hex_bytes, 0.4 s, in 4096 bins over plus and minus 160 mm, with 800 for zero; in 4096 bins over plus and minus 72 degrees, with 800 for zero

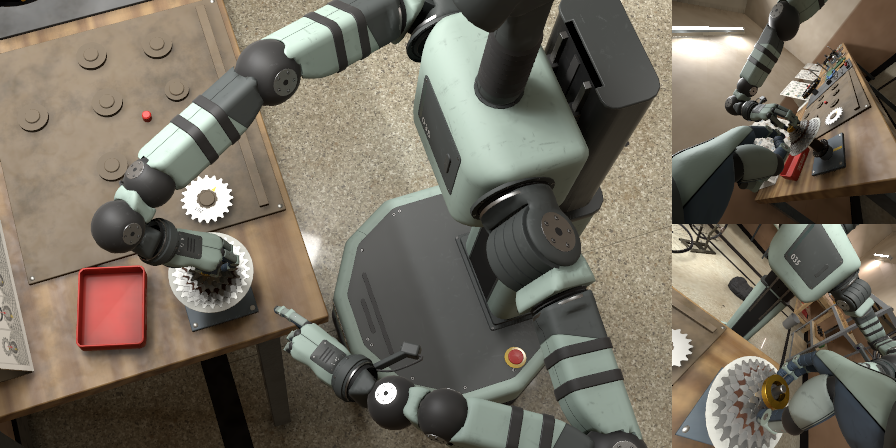R -172 1460 519, 0 100 0, 100 0 1, 44, tips 13 11 105, 20 68 105, 5 68 106, -8 35 50. L -31 1455 398, -38 88 29, 70 48 -53, 0, tips 27 -65 79, 24 -93 102, 4 -34 54, -8 -32 49. Base. Camera 2453, 1 93 37, 100 -1 0

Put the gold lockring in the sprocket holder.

8108207F57FB7FCC717738008008008008008008008008008007EB8238047FA802800800800FFF800800800800800800800800800800800800800800800
